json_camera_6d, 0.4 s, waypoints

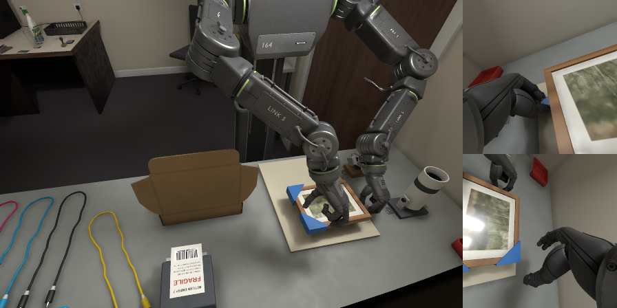R 220 147 572, -28 75 60, 84 50 -22, 61, tips 13 2 105, 20 76 106, 5 76 106, -8 34 56, -18 33 50. L 408 171 718, -28 79 55, -46 -61 65, 0, tips 12 -34 104, 20 -44 105, 5 -44 104, -8 -34 51, -18 -33 46. Base. Camera 650, 0 -73 -68
{"right": {"position": [0.220, 0.147, 0.572], "rotation": [0.463, -0.442, 0.769, 0.840, 0.495, -0.221], "gripper": 0.061, "thumb": [0.013, 0.002, 0.105], "index": [0.020, 0.076, 0.106], "middle": [0.005, 0.076, 0.106], "ring": [-0.008, 0.034, 0.056], "little": [-0.018, 0.033, 0.050]}, "left": {"position": [0.408, 0.171, 0.718], "rotation": [-0.845, 0.071, -0.531, -0.458, -0.608, 0.648], "gripper": 0.000, "thumb": [0.012, -0.034, 0.104], "index": [0.020, -0.044, 0.105], "middle": [0.005, -0.044, 0.104], "ring": [-0.008, -0.034, 0.051], "little": [-0.018, -0.033, 0.046]}, "base": [0.000, 0.000, 0.000]}

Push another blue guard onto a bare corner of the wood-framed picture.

{"right": {"position": [0.220, 0.147, 0.572], "rotation": [0.459, -0.446, 0.768, 0.842, 0.493, -0.217], "gripper": 0.061, "thumb": [0.013, 0.002, 0.105], "index": [0.020, 0.076, 0.106], "middle": [0.005, 0.076, 0.106], "ring": [-0.008, 0.034, 0.055], "little": [-0.018, 0.033, 0.050]}, "left": {"position": [0.412, 0.170, 0.717], "rotation": [-0.845, 0.071, -0.530, -0.458, -0.608, 0.648], "gripper": 0.000, "thumb": [0.013, -0.038, 0.103], "index": [0.019, -0.041, 0.104], "middle": [0.005, -0.044, 0.103], "ring": [-0.008, -0.035, 0.050], "little": [-0.018, -0.034, 0.046]}, "base": [0.001, 0.000, 0.000]}
